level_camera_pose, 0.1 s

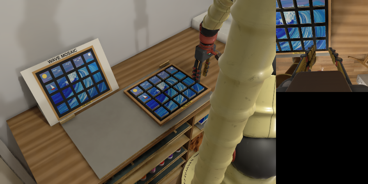R 284 815 927, 0 100 0, 79 0 62, 52. Base. Camera 940, -3 70 71, 100 5 0
R571704482500600500579500562052 B500500500

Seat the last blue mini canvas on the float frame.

R579687483500600500579500562092
